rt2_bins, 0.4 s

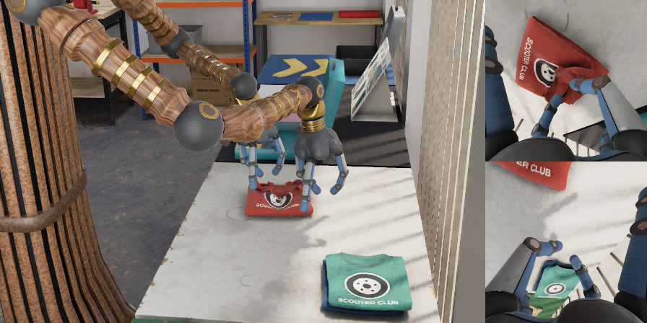R 707 39 144, 17 0 -98, 93 -33 16, 26, tips 0 -23 179, 146 0 158, 0 23 178, -146 0 157. L 524 265 94, 24 -2 -97, -96 17 -24, 28, tips 0 24 178, 146 0 158, 0 -24 179, -146 0 157. Base. Camera 716 -1584 911, -13 91 -39, 99 13 -3

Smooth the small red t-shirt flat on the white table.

0 128 128 128 128 128 128 220 128 128 128 128 128 128 128 128 128 128 128 128 120 123 125 122 119 184 218 128 128 128 128 128 128 128 128 128 128 128 128 128 128 128
